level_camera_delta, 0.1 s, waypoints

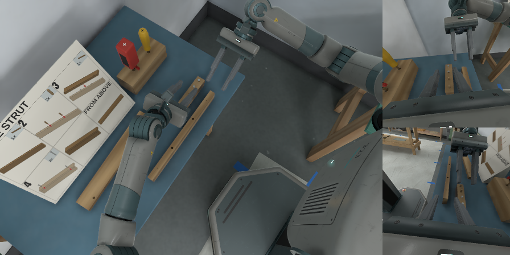R 83 930 458, -45 60 -66, -82 0 57, 50. L -18 910 426, 41 56 72, 87 0 -49, 44. Base. Camera 1002, 0 95 31, 100 0 0

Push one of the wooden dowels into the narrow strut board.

R500499500499502500500 L501502502500500499500 B500499500
